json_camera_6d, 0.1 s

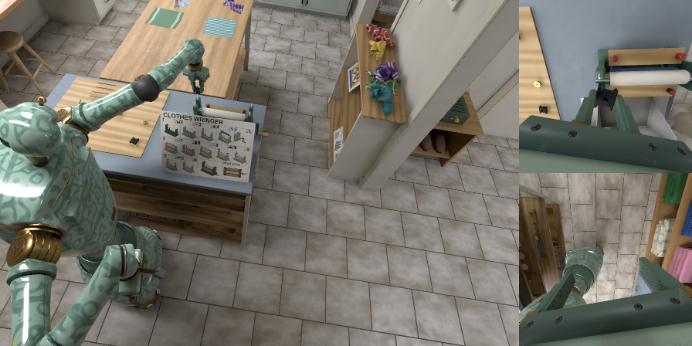R -358 327 882, -8 54 84, 12 84 -53, 110. L -291 -399 1372, -8 54 84, 92 36 -14, 31. Base. Camera 1219, 9 -54 -84
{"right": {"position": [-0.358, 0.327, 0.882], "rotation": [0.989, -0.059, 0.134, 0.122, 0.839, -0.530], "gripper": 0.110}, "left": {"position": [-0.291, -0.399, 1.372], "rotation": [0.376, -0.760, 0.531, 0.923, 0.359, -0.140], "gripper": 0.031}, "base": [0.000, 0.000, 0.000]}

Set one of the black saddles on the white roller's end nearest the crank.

{"right": {"position": [-0.358, 0.327, 0.882], "rotation": [0.989, -0.059, 0.134, 0.122, 0.839, -0.530], "gripper": 0.110}, "left": {"position": [-0.290, -0.399, 1.371], "rotation": [0.376, -0.760, 0.530, 0.923, 0.359, -0.140], "gripper": 0.000}, "base": [0.010, -0.006, 0.007]}
